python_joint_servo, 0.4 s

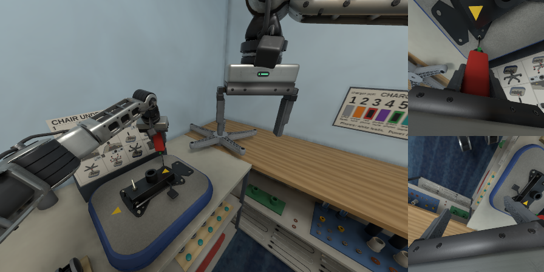R joints 134 25 -103 90 -50 97 -117, 395 -84 431, 0 0 -100, 0 100 0, 110. L joints 84 22 -63 52 -120 87 -150, 665 224 252, 35 3 -94, -10 99 0, 42. Torso joints 386. Base. Head 2 27. Camera 132 3 549, 89 3 -46, 3 -100 0
right.servo_j([2.342, 0.435, -1.795, 1.571, -0.879, 1.698, -2.041])
right.gripper.move(0.110)
left.servo_j([1.463, 0.391, -1.101, 0.903, -2.102, 1.526, -2.617])
left.gripper.move(0.042)
torso.move(0.386)
base.move(0.000, 0.000, 0.000)
head.move(0.031, 0.474)

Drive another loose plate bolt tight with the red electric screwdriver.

right.servo_j([2.343, 0.436, -1.795, 1.572, -0.879, 1.698, -2.040])
left.servo_j([1.481, 0.388, -1.101, 0.895, -2.095, 1.544, -2.622])
left.gripper.move(0.032)
